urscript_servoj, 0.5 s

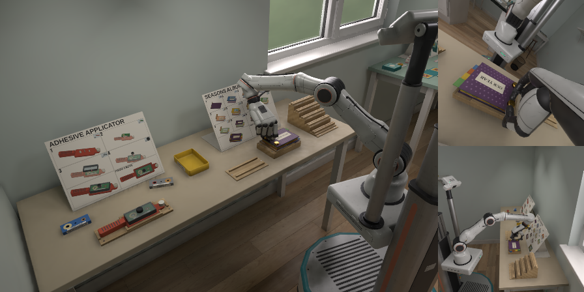R joints -32 48 55 -46 146 142, 527 317 56, 0 -2 -100, -98 -21 0, 7, tips 24 45 154, 26 83 157, 9 64 89, -15 61 79, -31 60 72. Torso joints 378. Base. Camera -726 952 924, 80 -24 -54, -32 -95 -4
servoj([-0.5569, 0.8391, 0.9664, -0.8114, 2.5475, 2.4867])
rq_move(242)
set_thumb([0.024, 0.045, 0.154])
set_index([0.026, 0.083, 0.157])
set_middle([0.009, 0.064, 0.089])
set_ring([-0.015, 0.061, 0.079])
set_little([-0.031, 0.060, 0.072])
set_torso([0.378])
set_base([0.000, 0.000, 0.0000])

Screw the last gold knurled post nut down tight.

servoj([-0.5391, 0.8278, 0.9827, -0.7307, 2.5033, 2.5671])
rq_move(231)
set_thumb([0.024, 0.041, 0.155])
set_index([0.025, 0.088, 0.157])
set_middle([0.009, 0.063, 0.089])
set_ring([-0.014, 0.060, 0.079])
set_little([-0.030, 0.059, 0.073])
set_base([0.000, 0.000, -0.0002])
